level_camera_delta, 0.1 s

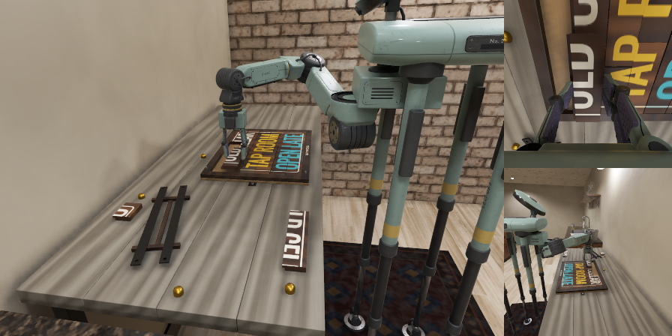R -74 420 1025, 0 100 0, 98 0 -19, 48. Base. Camera 479, -2 42 91, 100 4 0

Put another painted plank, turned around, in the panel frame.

R501503500497500501490 B500500500
